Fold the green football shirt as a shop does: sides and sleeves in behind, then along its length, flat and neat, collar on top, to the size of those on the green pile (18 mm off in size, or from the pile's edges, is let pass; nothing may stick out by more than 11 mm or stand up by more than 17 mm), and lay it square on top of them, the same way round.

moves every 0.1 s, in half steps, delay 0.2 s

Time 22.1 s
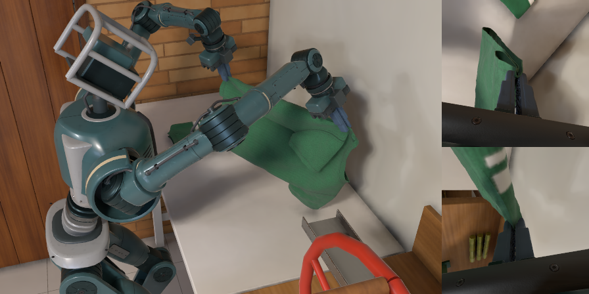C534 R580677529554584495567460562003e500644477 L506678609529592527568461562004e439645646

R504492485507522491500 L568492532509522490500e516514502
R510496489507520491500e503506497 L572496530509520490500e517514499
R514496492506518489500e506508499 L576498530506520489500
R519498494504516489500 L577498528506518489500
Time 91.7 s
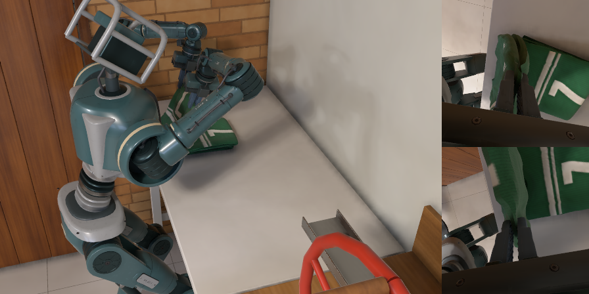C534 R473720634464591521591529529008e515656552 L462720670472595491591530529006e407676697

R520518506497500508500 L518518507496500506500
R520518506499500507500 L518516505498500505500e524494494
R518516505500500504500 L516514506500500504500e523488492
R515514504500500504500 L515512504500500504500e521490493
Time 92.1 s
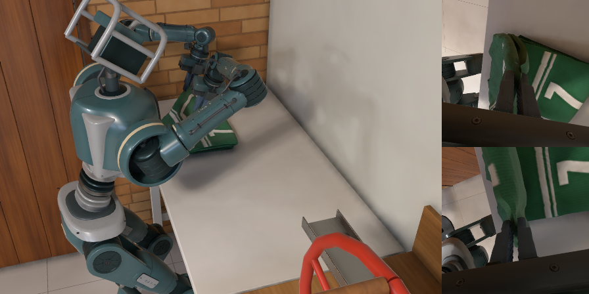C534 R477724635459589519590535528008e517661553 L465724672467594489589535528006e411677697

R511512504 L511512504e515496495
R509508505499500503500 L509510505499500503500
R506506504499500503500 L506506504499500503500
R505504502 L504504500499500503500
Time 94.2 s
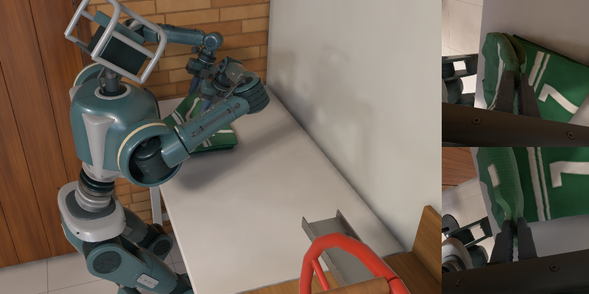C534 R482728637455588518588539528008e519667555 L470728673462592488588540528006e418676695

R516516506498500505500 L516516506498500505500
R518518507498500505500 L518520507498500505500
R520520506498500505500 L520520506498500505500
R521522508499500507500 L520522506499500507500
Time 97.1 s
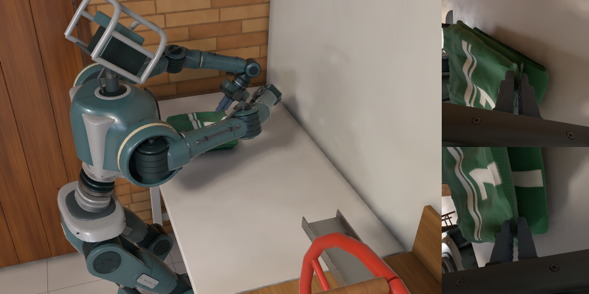C534 R506752645437576512577559525008e516696569 L494753681443580482576560525006e453694677

hold
hold
hold
hold
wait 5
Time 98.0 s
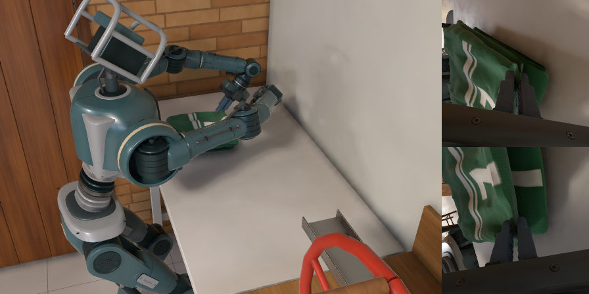C534 R506752645436576512576560524008e516697569 L494753681442580482576560524006e454694677

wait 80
R501502502
R503502501 L503502501
R503504503501500497500 L505502502
R505504502 L507504501501500497500
R507504501 L507504501
R507504501 L505504502
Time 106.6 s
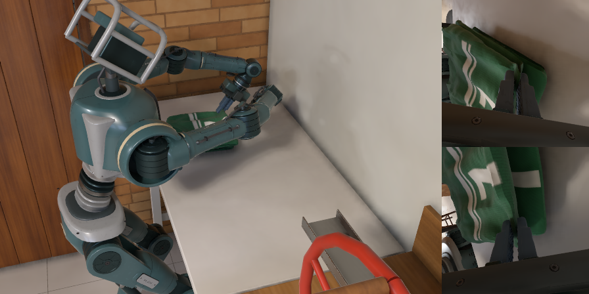C534 R506753646437576512576560525008e516697570 L495753682443580482576560524006e454695676

R507504501 L507504501
R505504502499500498500 L505504502
R505504502 L505504502
hold
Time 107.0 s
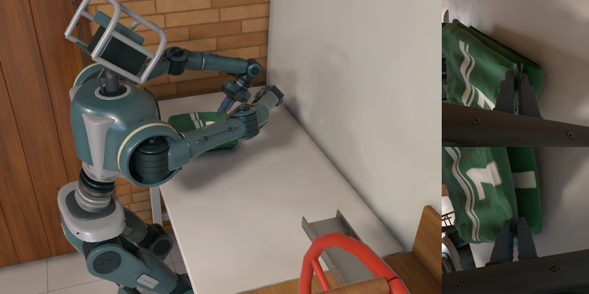C534 R508754646437576512577559525008e515698571 L496754682444581482577559524006e455695675

R503502501 L503502501
hold
L500500500
hold
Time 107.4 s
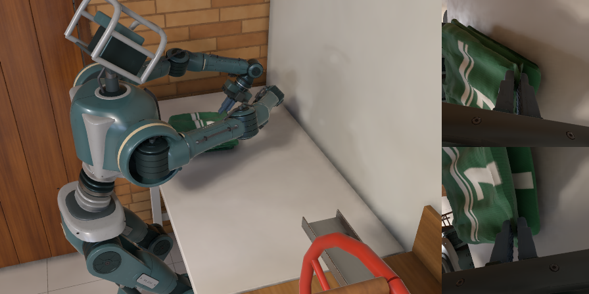C534 R508754646437577512577559525008e514698571 L497754682444581482577559524006e456696674

R500500500502500499512 L500500500499500498514
R500498500 L500498500501500497500
R500494500501500497519 L500496500502500495520
R500492500501500493500 L502494499501500493500
R503492501502500490512 L503492501503500492513
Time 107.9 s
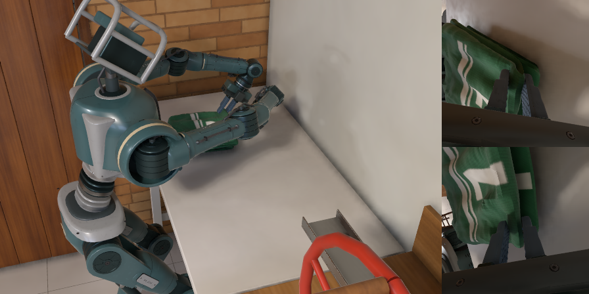C534 R508754646438577513577558525024e515698571 L497754682445581483578558525023e456696675

R504492500502500490500 L503492501503500492500
R504494500502500490511 L503492501502500490512
R505492502504500489500 L503492503502500488500
R503490503506500489507e508472488 L505490502503500488507e480478515
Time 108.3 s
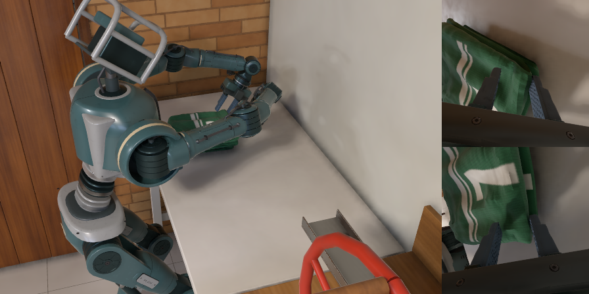C534 R509753646443581514581553526044e516695569 L497753682449585484581553526045e453693678

R505490502505500487500 L505490502505500487500e480474515
R507488501504500485504 L507488501505500487504
R507486501504500485500 L507486501504500485500
R505480502505500487500 L507482501504500485500
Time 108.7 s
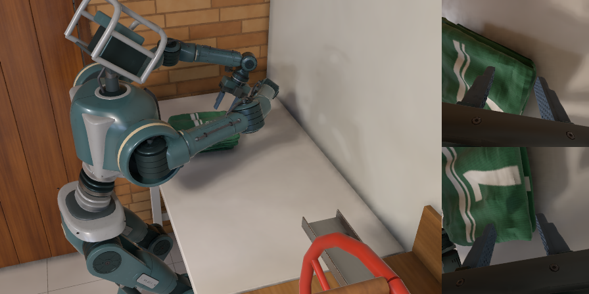C534 R510751647450585517585545528059e518690567 L498751683457590487585545527060e449689681

R505476502504500485500 L505478502504500485500
R505472502505500482500 L505472502504500483500
R504466500505500482500 L503466501505500481500
R500460500505500482500 L498462501507500482500
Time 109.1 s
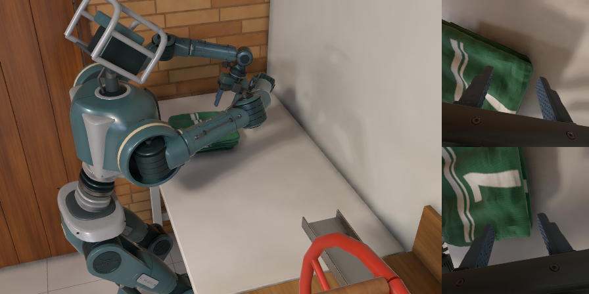C534 R511746647460589520590534529060e518684564 L500747683467594490590534528060e444685684

R495456498505500482500 L495456498505498482500
R488456497505500482500 L489454496505500482500
R482456495505500482500 L482456495504500483500
R477458492504500485500 L478460494504500485500
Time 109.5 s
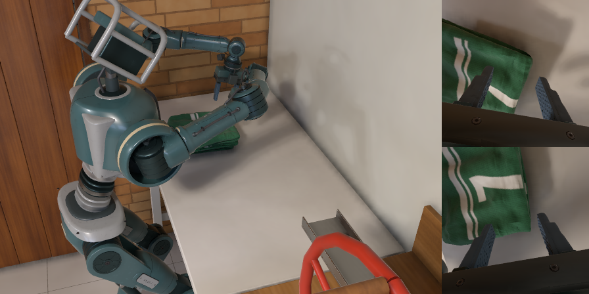C534 R511738647472593523593521530060e518675561 L499738683480598494593521530060e436680688

R480466494504500489500 L480466494503500488500e460478513
R482474495503500492500 L482474495503500492500
R489486496502500495500 L489486496
L497496499499500498500
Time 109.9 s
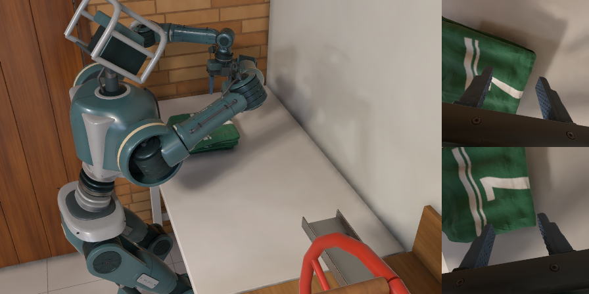C534 R506730645482595527595510530060e516664557 L495730682491600497595509530060e425675692

L500500500
hold
hold
R497498497 L496498500
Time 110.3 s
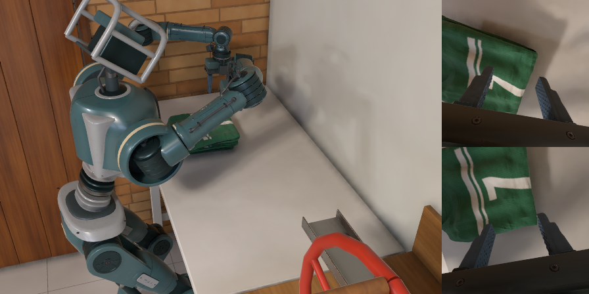C534 R506729645483595527595509530060e516663557 L494729681492600497595508530060e424675693

R492496491497500499500 L490496498
R484494483496500495500 L484492494501500497500
R480492478495500493500 L478488490
R475490472495500493500 L471486489503500497500
R470490465493500494500 L466486486502500495500
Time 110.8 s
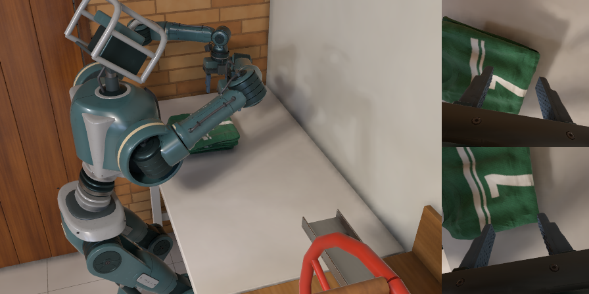C534 R504728643484595526595508530060e516661556 L492728681492600497595508530060e422674693

R468492462492500492500 L463486485
R466494462492500491500e480464489 L464486483500500496500
R467496464492500492500e478464490 L463490481500500496500
R467498464491498493500 L463492481500500496500
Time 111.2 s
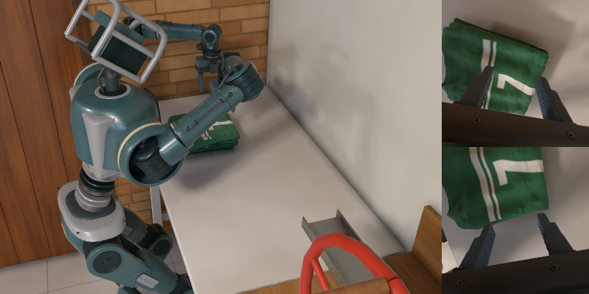C534 R497726636490597521595503530060e513653552 L485725678496600499595504530060e413674696

R466498462491498493500 L464494483501500497500
R466500462491500493500 L466496482501500497500e467496504
R466502462489500496500 L465498480501500497500
R467504464488500497500 L464500478
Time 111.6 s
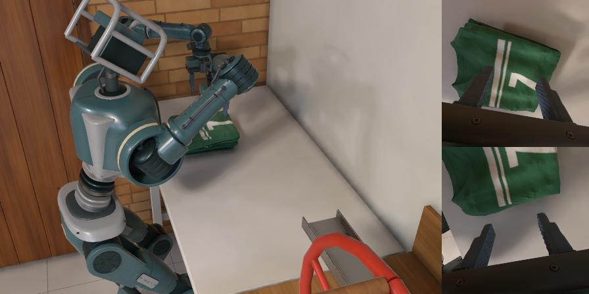C534 R491726629494599516595501530060e510648551 L478724674499600500595501530060e407674697

R467506464488500497500 L464500478
R468506466488500497500 L467500479
R470508467488500497500 L470500480
R475508474490500498500 L475500483
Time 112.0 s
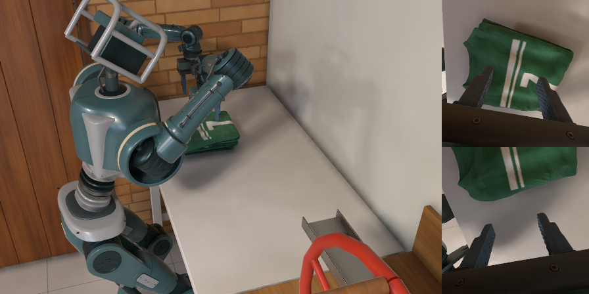C534 R484727621498600508595500530060e506644550 L471723670500600500595500530060e401674697

R483506481493500499500 L483500486
R488504488496500500500 L489500490
R495502493
hold
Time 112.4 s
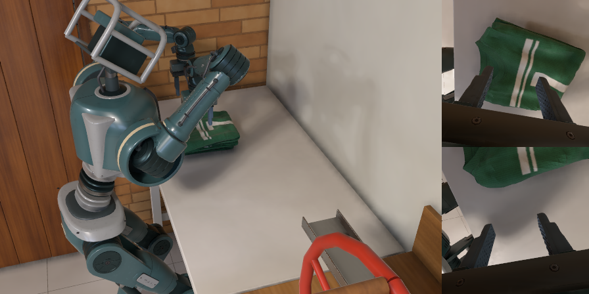C534 R479728616500600501595500530060e504642551 L466723666500600500595500530060e398675698

R500500500
hold
L500500500500500500497
R500504500 L499502503500500500497
R499506503500500500494 L496506506503500501497
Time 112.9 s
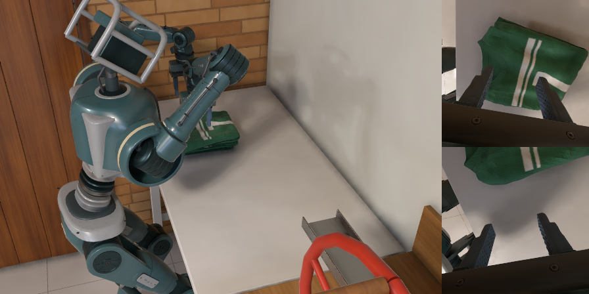C534 R478728615500600500595500530060e504642551 L465723666500600500595500530060e397675698

R497512503 L491510510505500502500
R497516503500500500492 L488514514507500501495
R497522503 L488518518508500503500
R495522504500500500495 L486518519508500503496
